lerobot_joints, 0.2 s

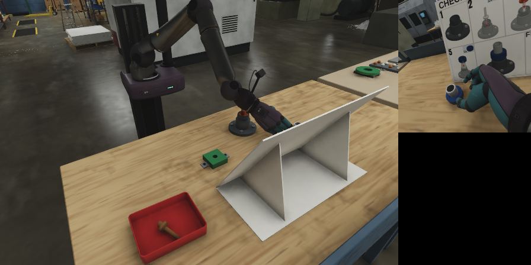R joints -45 57 -35 85 132 36 -54, 672 351 921, 9 78 -62, 99 -12 0, 28, tips 15 17 124, 15 77 125, 6 43 74, -10 41 65, -22 39 60. Torso joints 660. Base. Camera 1182 -214 1374, -76 33 -56, 42 91 -4
{"j1.pos": -44.6, "j2.pos": 57.2, "j3.pos": -34.5, "j4.pos": 85.2, "j5.pos": 132.3, "j6.pos": 35.9, "j7.pos": -54.0, "grip.pos": 29, "thumb_x.pos": 14.9, "thumb_y.pos": 16.8, "thumb_z.pos": 123.8, "index_x.pos": 15.2, "index_y.pos": 76.5, "index_z.pos": 125.2, "middle_x.pos": 6.1, "middle_y.pos": 43.4, "middle_z.pos": 74.3, "ring_x.pos": -9.9, "ring_y.pos": 40.7, "ring_z.pos": 65.5, "little_x.pos": -21.6, "little_y.pos": 38.9, "little_z.pos": 59.6, "t1.pos": 659.8, "forward.pos": 0.0, "left.pos": 0.0, "turn_left.pos": 0.0}

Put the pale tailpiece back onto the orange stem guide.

{"j1.pos": -45.6, "j2.pos": 59.7, "j3.pos": -33.6, "j4.pos": 81.6, "j5.pos": 133.8, "j6.pos": 33.2, "j7.pos": -53.5, "grip.pos": 29, "thumb_x.pos": 14.9, "thumb_y.pos": 16.8, "thumb_z.pos": 123.8, "index_x.pos": 14.4, "index_y.pos": 76.4, "index_z.pos": 125.1, "middle_x.pos": 6.6, "middle_y.pos": 43.6, "middle_z.pos": 74.4, "ring_x.pos": -10.0, "ring_y.pos": 40.8, "ring_z.pos": 64.9, "little_x.pos": -21.5, "little_y.pos": 39.3, "little_z.pos": 59.1, "t1.pos": 659.8, "forward.pos": 0.1, "left.pos": 0.0, "turn_left.pos": 0.0}
